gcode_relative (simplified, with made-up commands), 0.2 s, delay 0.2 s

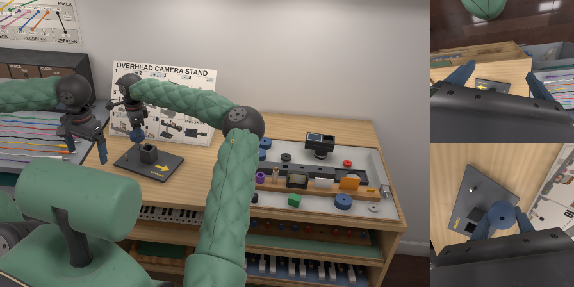R 710 370 83, 0 0 -100, 69 73 0, 51. L 393 301 237, 0 0 -100, 0 100 0, 110. Base. Camera -276 -446 966, 72 36 -59, 45 -89 2

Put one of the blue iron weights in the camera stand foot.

T1 G91 G1 X-0.4 Y0.0 Z0.3 A0.0 B0.0 C0.0 S41.3
